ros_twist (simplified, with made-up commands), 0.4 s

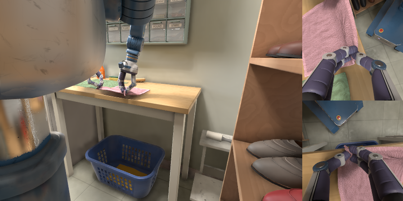R 435 -207 846, -4 26 -97, 61 77 18, 0, tips 0 -14 144, 12 -1 146, -12 0 145. L 565 -71 847, -30 -49 -82, -51 81 -30, 0, tips 0 4 145, 12 3 144, -12 -8 147. Camera -317 -176 1019, 93 -22 -29, -22 -98 2

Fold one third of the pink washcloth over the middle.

right_twist: {linear: {x: -0.065, y: 0.051, z: 0.021}, angular: {x: 0.26, y: -0.01, z: 0.01}}
right_gripper: {position: 0.000}
right_thumb: {thumb_x: 0.000, thumb_y: 0.000, thumb_z: 0.000}
right_index: {index_x: 0.000, index_y: 0.000, index_z: 0.000}
right_middle: {middle_x: 0.000, middle_y: 0.000, middle_z: 0.000}
left_twist: {linear: {x: -0.065, y: 0.056, z: 0.021}, angular: {x: -0.06, y: 0.05, z: -0.01}}
left_gripper: {position: 0.000}
left_thumb: {thumb_x: 0.000, thumb_y: 0.000, thumb_z: 0.000}
left_index: {index_x: 0.000, index_y: 0.000, index_z: 0.000}
left_middle: {middle_x: 0.000, middle_y: 0.000, middle_z: 0.000}
